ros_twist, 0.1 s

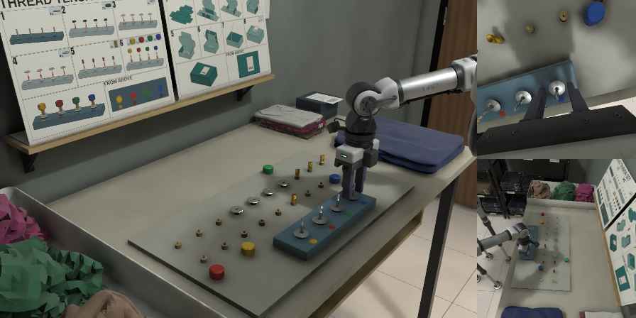R 579 -82 60, 1 0 -100, 10 -100 0, 41. Base. Camera -42 793 597, 70 -59 -40, -64 -77 0

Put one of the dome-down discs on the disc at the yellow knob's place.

twist: {linear: {x: 0.129, y: 0.079, z: 0.028}, angular: {x: 0.00, y: 0.00, z: 0.00}}
gripper: {position: 0.041}
cmd_vel: {linear: {x: 0.000, y: 0.000}, angular: {z: 0.00}}
